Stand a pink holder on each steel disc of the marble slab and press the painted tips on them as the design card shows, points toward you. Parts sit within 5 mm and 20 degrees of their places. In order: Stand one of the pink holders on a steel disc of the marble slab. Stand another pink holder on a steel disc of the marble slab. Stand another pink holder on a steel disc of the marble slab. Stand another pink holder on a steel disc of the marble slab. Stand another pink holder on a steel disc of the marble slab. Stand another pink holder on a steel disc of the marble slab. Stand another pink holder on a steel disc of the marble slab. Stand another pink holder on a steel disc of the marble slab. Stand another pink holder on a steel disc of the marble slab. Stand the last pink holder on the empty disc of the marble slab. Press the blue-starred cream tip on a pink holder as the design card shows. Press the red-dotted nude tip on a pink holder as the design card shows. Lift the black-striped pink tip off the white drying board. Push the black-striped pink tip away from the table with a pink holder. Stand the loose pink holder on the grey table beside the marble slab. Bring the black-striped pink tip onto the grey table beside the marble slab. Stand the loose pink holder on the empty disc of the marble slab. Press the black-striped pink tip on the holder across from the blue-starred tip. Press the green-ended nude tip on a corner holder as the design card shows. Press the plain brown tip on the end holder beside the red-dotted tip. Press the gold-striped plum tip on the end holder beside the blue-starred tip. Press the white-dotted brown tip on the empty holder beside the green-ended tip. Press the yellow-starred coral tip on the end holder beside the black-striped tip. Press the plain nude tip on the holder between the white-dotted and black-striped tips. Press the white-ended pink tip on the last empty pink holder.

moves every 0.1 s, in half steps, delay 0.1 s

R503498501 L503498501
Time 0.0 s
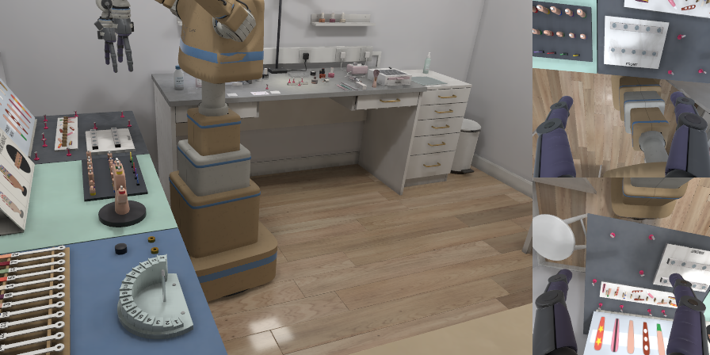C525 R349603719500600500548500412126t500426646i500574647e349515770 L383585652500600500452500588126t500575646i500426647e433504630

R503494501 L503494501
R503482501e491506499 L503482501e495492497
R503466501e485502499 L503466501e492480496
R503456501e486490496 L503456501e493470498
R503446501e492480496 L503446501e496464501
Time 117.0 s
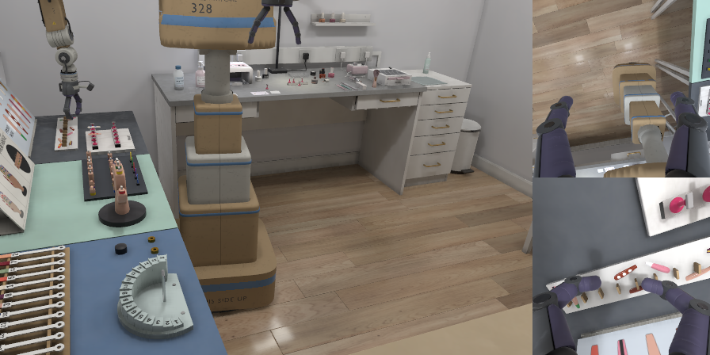C525 R319647684500600500492500400048t500468630i500532630e317521674 L509553616500600500402500481126t500575646i500426647e546479655

R459508573500590500500
R461510572500590500500
R462512570498586501500
R470512556498570501500
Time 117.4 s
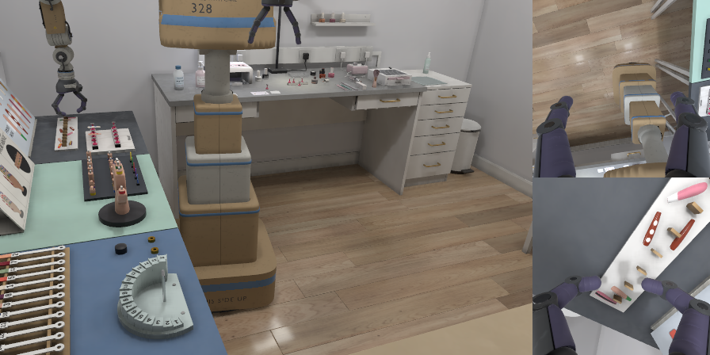C525 R311650699500600500433500426048t500468630i500532630e317528675 L509553616500600500402500481126t500575646i500426647e546479655

R478510541500550500500
R484508533501540502500
R485510530499536503500e503516527
R490512527500530500500e498506543
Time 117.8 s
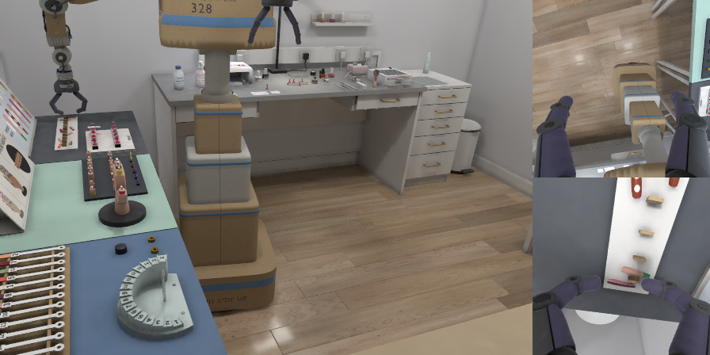C525 R306653708500600500410500455048t500468630i500532630e319537679 L509553616500600500402500481126t500575646i500426647e546479655

R491512522500522500500e497496547
R491510516501518502500e498496543
R493506511499512503500e501496527
hold
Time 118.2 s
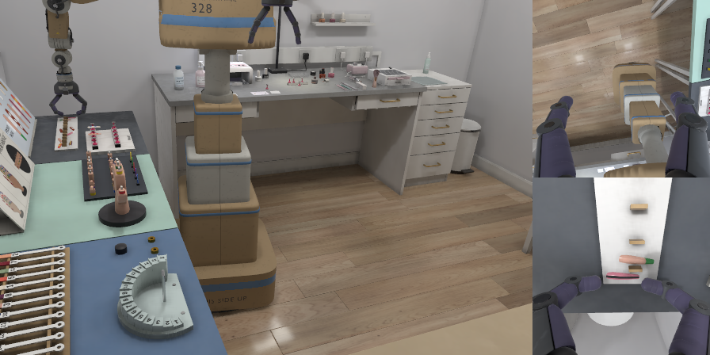C525 R304656712500600500404500471048t500468630i500532630e318537688 L509553617500600500402500481126t500575646i500426647e546479655

hold
R502498499500500500500
hold
hold
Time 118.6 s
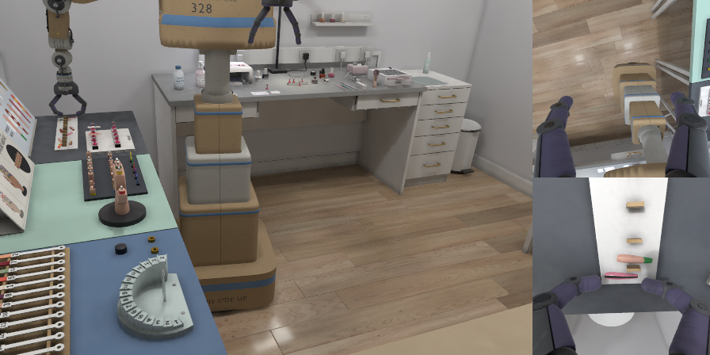C525 R303656712500600500404500472048t500468630i500532630e318537689 L509553616500600500402500481126t500575646i500426647e546479655

R503504503500498500500
R503512503500494500500
R503512501500494500500
R501506502t500503500i500496500
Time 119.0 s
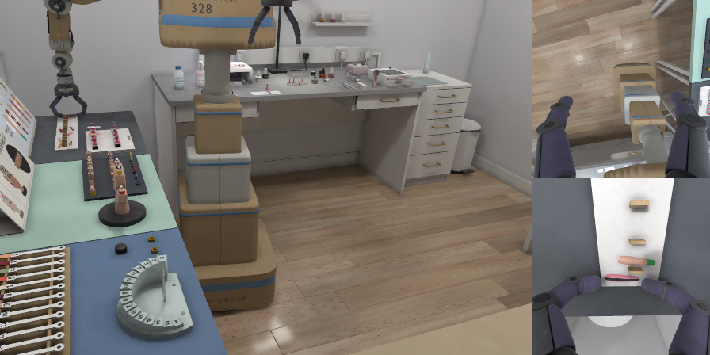C525 R304658712500600500405500469048t500468630i500532630e319538690 L509553617500600500402500481126t500575646i500426647e546479655

R501502502t500504500i500495500
hold
Rt500505500i500495500
Rt500503499i500497499
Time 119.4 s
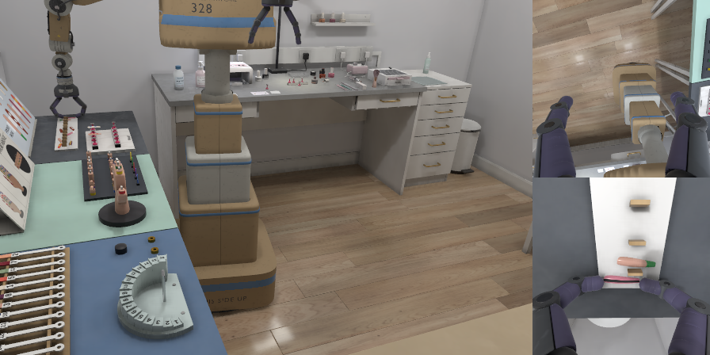C525 R303659712500600500405500469041t500471630i500529630e319539690 L509553616500600500402500481126t500575646i500426647e546479655

Rt500508497i500489496
Rt500504498i500494498
R503496501t500503499i500495499
R503488501t500502500
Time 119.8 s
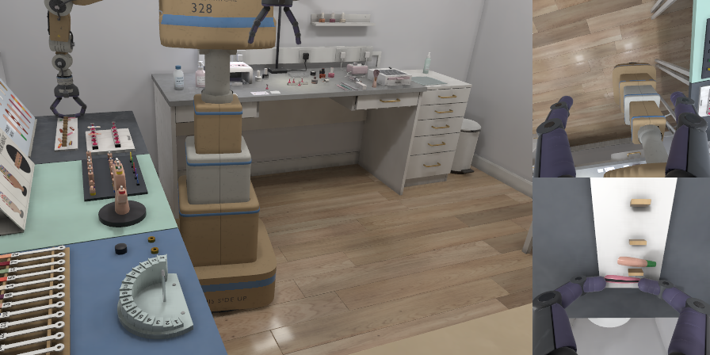C525 R303659712500600500405500469038t500474629i500528630e319539690 L509553617500600500402500481126t500575646i500426647e546479655

R504470499500496500500i500494498
R509450497500488500500t500504499i500493498
R528454482500460500500t500505498i500492497
R550472466500430500500t500506498i500491497
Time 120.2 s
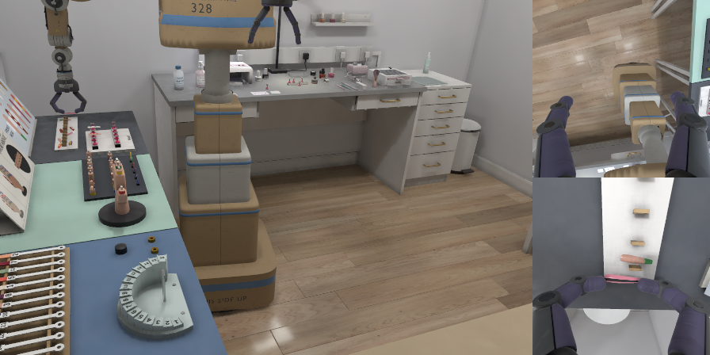C525 R305652711500600501408500462037t500473630i500527630e318534687 L509553617500600500402500481126t500575646i500426647e546479655

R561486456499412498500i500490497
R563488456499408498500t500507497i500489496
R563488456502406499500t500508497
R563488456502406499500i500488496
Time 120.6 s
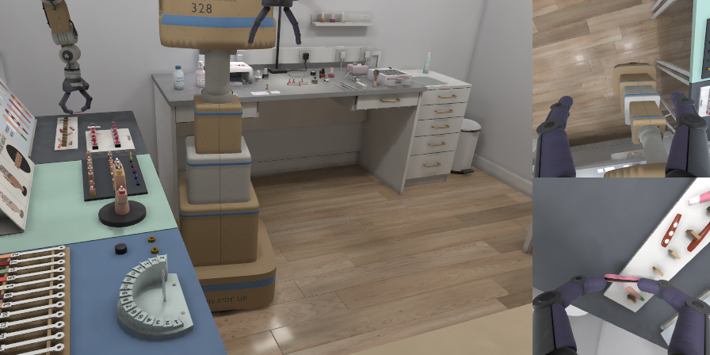C525 R317649701500600500449500414037t500473630i500527630e317529679 L509553616500600500402500481126t500575646i500426647e546479655

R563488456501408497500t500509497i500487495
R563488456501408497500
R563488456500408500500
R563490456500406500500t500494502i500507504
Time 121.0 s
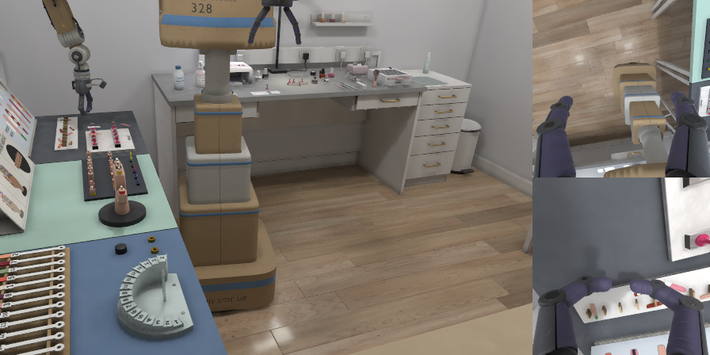C525 R330647691499600501514501401018t500481628i500516626e317525674 L509553616500600500402500481126t500575646i500426647e546479655

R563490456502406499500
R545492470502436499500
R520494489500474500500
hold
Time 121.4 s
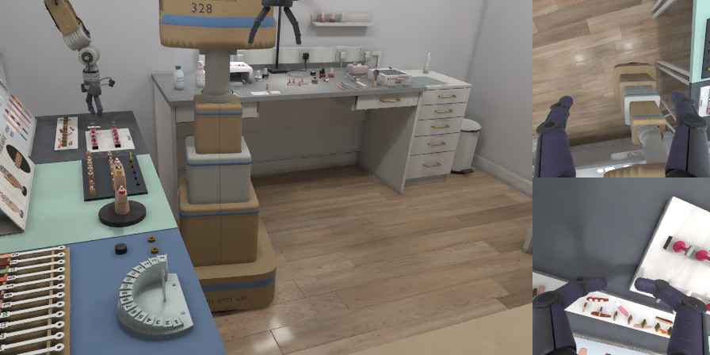C525 R341645683499600501563502422032t500475630i500524631e317524672 L509553616500600500402500481126t500575646i500426647e546479655

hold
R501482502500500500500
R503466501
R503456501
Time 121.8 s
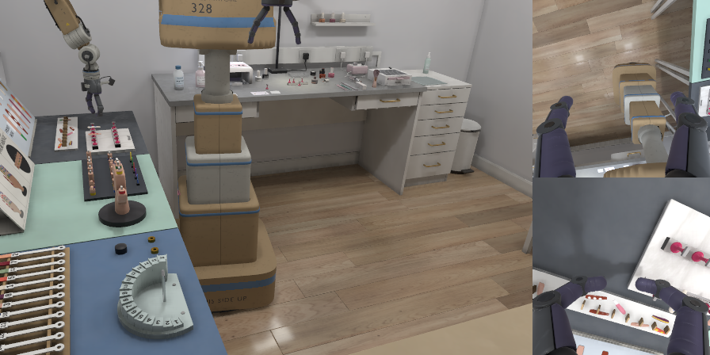C525 R341643683499600501564502423033t500474630i500525631e317523672 L509553617500600500402500481126t500575646i500426647e546479655

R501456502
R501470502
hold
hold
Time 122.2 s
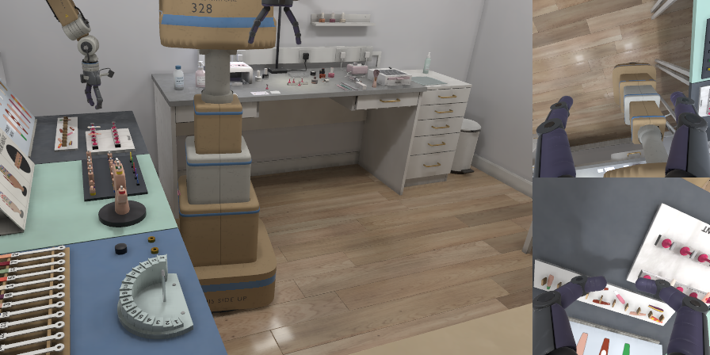C525 R341636683499600501564502423033t500474630i500525631e318516668 L509553616500600500402500481126t500575646i500426647e546479655

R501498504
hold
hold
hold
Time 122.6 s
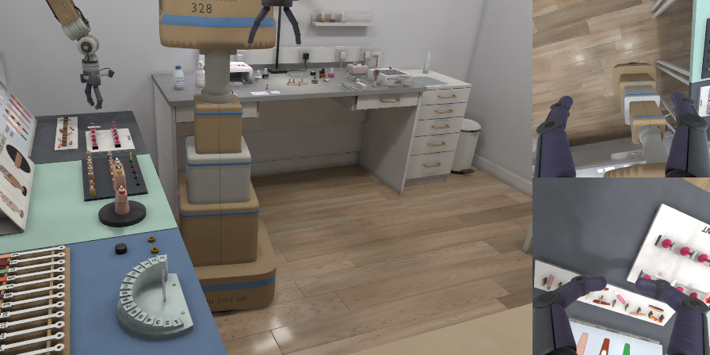C525 R341636683499600501564502423033t500474630i500525631e318516668 L509553617500600500402500481126t500575646i500426647e546479655

Rt500494506i500506506
Rt500483514i500521515
Rt500468516i500538516
Rt500462510i500541509
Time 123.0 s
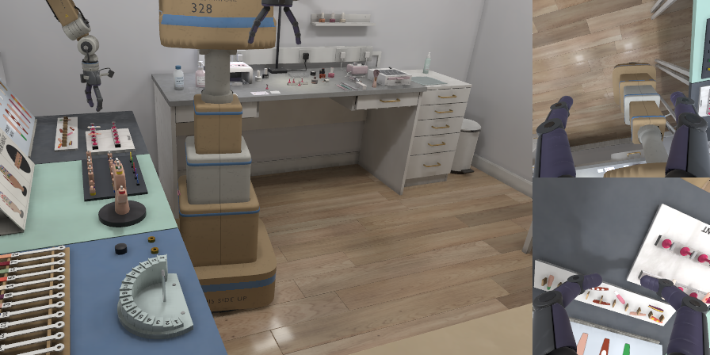C525 R341636683499600501564502423058t500463640i500538641e318516668 L509553616500600500402500481126t500575646i500426647e546479655

hold
Rt500482499i500514499
hold
hold
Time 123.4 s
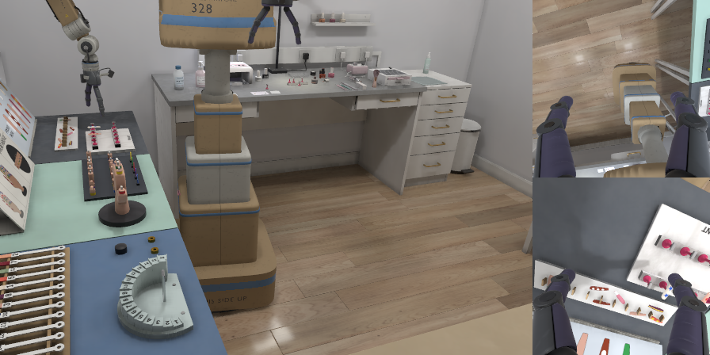C525 R341636683499600501564502423126t500428646i500573647e318516668 L509553616500600500402500481126t500575646i500426647e546479655

hold
hold
hold
hold
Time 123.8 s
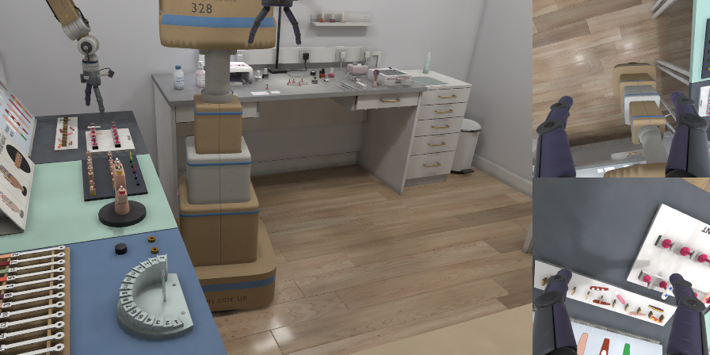C525 R341636683499600501564502423126t500425646i500574647e318516668 L509553616500600500402500481126t500575646i500426647e546479655

hold
hold
R503498501498494501500t500509500i500490500
R504498501499486503500t500513500i500488500
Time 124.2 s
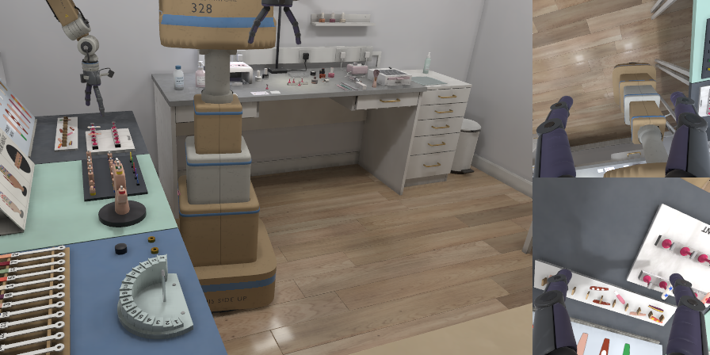C525 R341636683499600501564502423126t500426646i500574647e318516668 L509553616500600500402500481126t500575646i500426647e546479655

R507496502497476503500t500512500i500489500
R508496499497470503500t500508500i500490499
R510498499497462503500t500506500i500489500
R514498497494458502500t500505500i500489500
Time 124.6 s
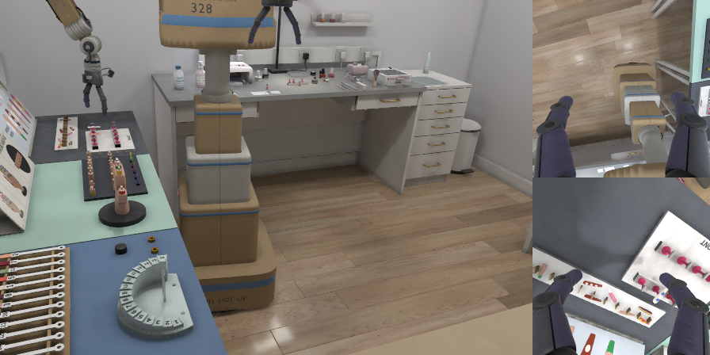C525 R342636683497600499577502436101t500440646i500558647e318517668 L509553617500600500402500481126t500575646i500426647e546479655

R513496500492454503500t500506500i500489500
R512498498492454503500t500507500i500489500
R512498498494454502500t500507500i500489500
R512498498494454502500t500508500i500488500
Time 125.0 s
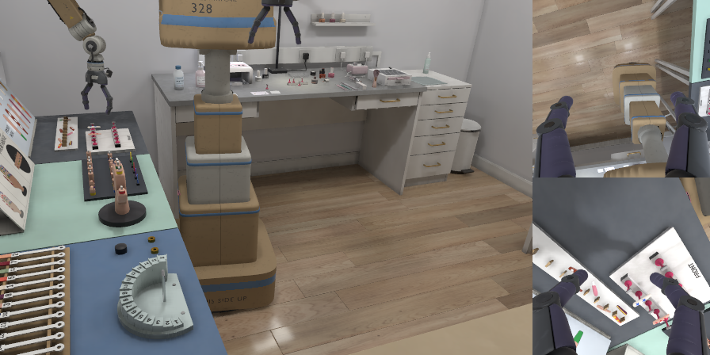C525 R344636682497600493594501466080t500448646i500545647e318520670 L509553617500600500402500481126t500575646i500426647e546479655

R512498498492454503500t500508500i500488500
R512498498492454501500t500508500i500488500
R512498498494454500500t500508500i500488500
R510498499494454500500t500510500i500487500
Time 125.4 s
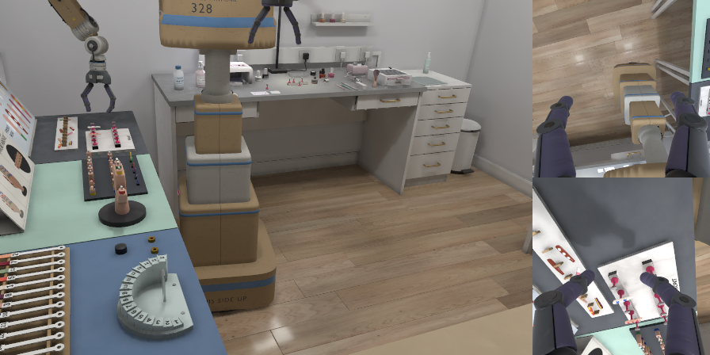C525 R347637681499599488600501499057t500458646i500532647e317522672 L509553617500600500402500481126t500575646i500426647e546479655

R509498497493454498500t500512500i500487500
R509498497493452498500t500512500i500493500
R512498498493454498500t500513500i500494500
R512498498493454498500t500513500i500496500
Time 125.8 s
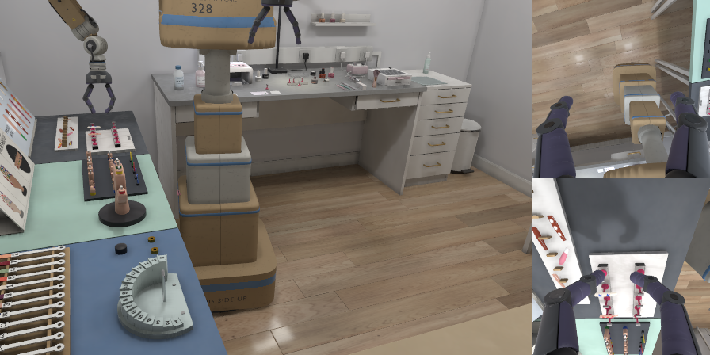C525 R349637679505599484594501533031t500472646i500519647e317523673 L509553616500600500402500481126t500575646i500426647e546479655

R512498498495454497500t500504499i500493498
R509498497495454497500t500512495i500480491
R509498497494454496500t500504499i500495498
R509500497496454495500t500511497i500489496
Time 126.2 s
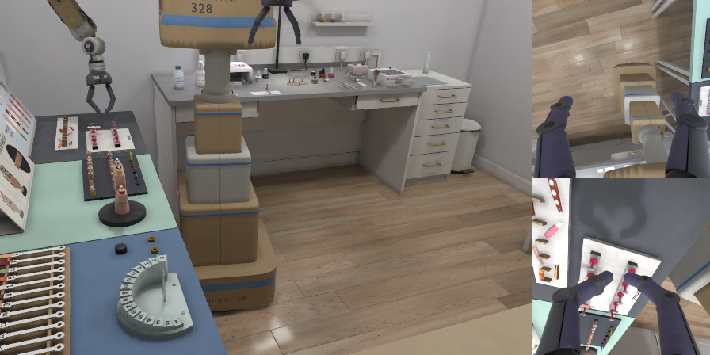C525 R351637678512598483578501563006t500484644i500507643e317522672 L509553616500600500402500481126t500575646i500426647e546479655

R511500496496454495500t500498503i500511505
R511498496496452495500
R511498496496454495500
R509500497498454494500
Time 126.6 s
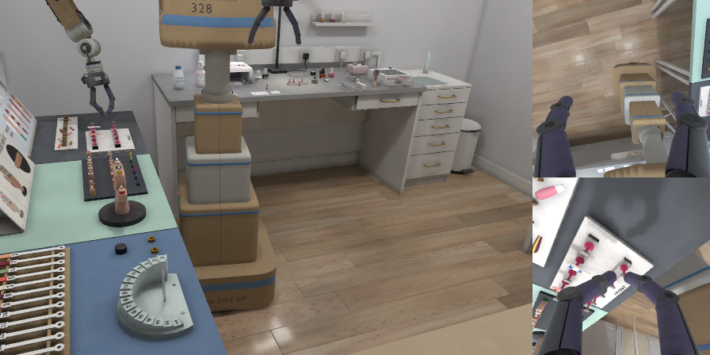C525 R353637677522597486551501586011t500485646i500513646e317521671 L509553616500600500402500481126t500575646i500426647e546479655

R509500497498454494500
R511500496498454494500
R511500494500454494500
R509500495500454494500
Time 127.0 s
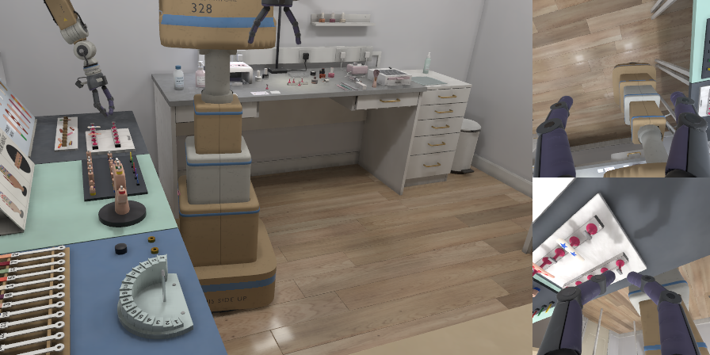C525 R356638676529595493520501598015t500484646i500516647e318519669 L509553616500600500402500481126t500575646i500426647e546479655

R511500494500454494500
R511502496500456494500
R509504497503458495500
R509504497503464495500
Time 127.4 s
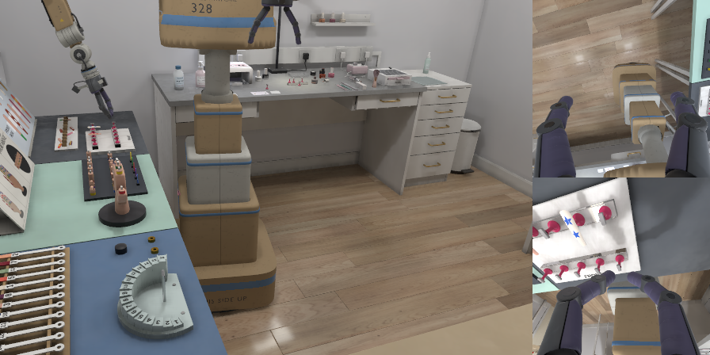C525 R358639675534594504487501599015t500484646i500516647e318519668 L509553616500600500402500481126t500575646i500426647e546479655

R508502497501470497500
R508502497501476497500
R506504500501484497500
R504504501499490498500
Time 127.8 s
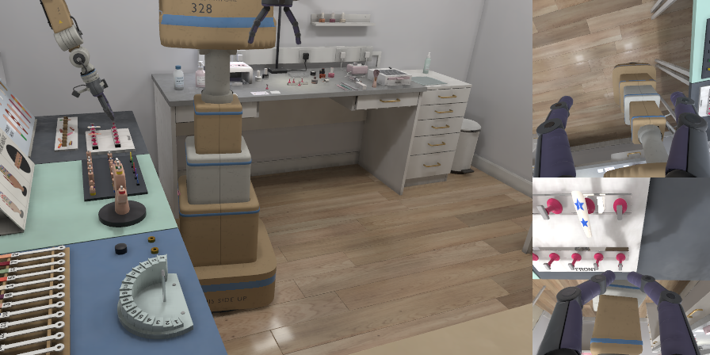C525 R359640674535593512467500594015t500484646i500516647e318521669 L509553616500600500402500481126t500575646i500426647e546479655

R503502501500494500500
R501500502
hold
hold
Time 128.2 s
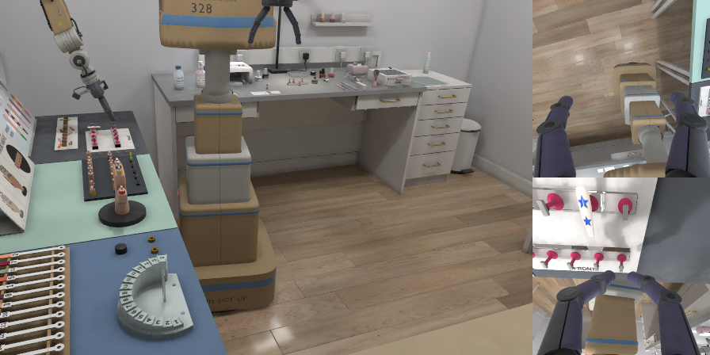C525 R359641674535593513463500593015t500484646i500516647e318522669 L509553616500600500402500481126t500575646i500426647e546479655

R503510503
R503522503
R503520501
R501512502t500506500i500494500
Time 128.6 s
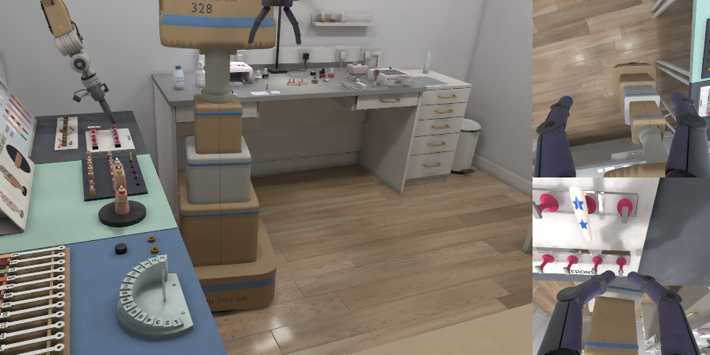C525 R359644674535593513464500593015t500484646i500516647e318525671 L509553616500600500402500481126t500575646i500426647e546479655

hold
Rt500506500i500494500
Rt500506499i500494499
Rt500501499i500494499
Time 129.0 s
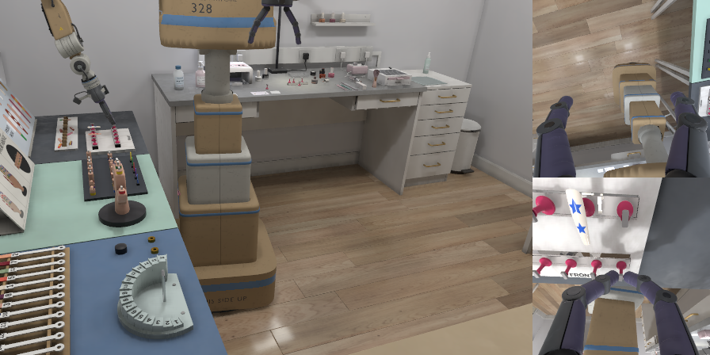C525 R359645674535593513463500593004t500489647i500510647e318527672 L509553616500600500402500481126t500575646i500426647e546479655

R501494504t500504498i500495498
R501490504t500508496i500488494
R501484502t500514494i500482491
R501478502t500514493i500482490
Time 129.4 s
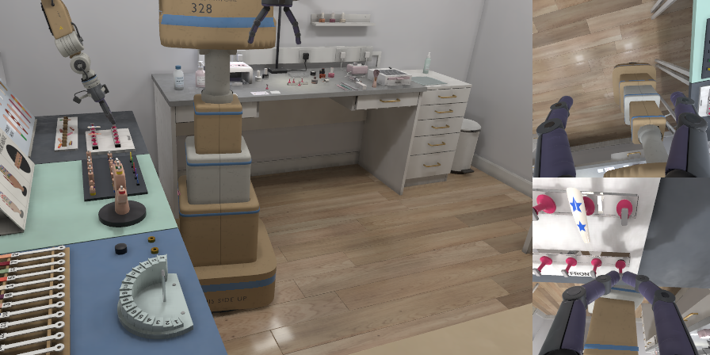C525 R359644674535593513464500593001t500491646i500508646e318526671 L509553617500600500402500481126t500575646i500426647e546479655

R503472503i500482491
R501466502t500513494
R501470502
R503476503
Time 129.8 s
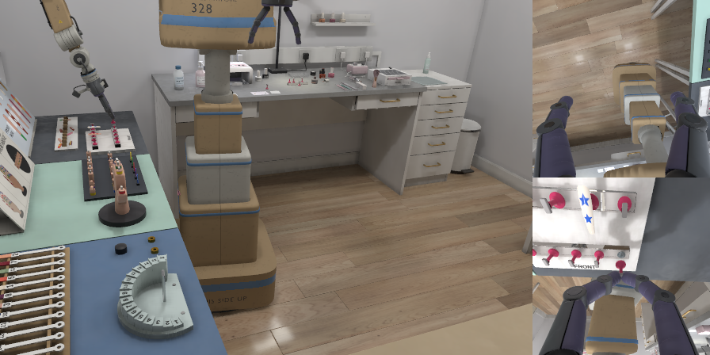C525 R359639674535593513463500593000t500492645i500508646e318521669 L509553616500600500402500481126t500575646i500426647e546479655

R503486503
hold
hold
B500501500
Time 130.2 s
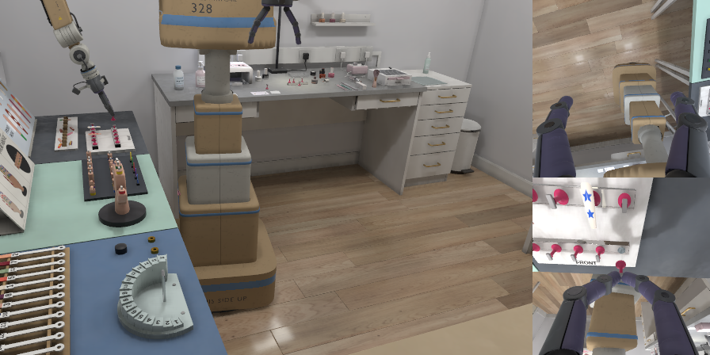C525 R360637674535593513463500593000t500492646i500508646e318518667 L509553616500600500402500481126t500575646i500426647e546479655

B500509500
B500523500
B500538500
B500548501
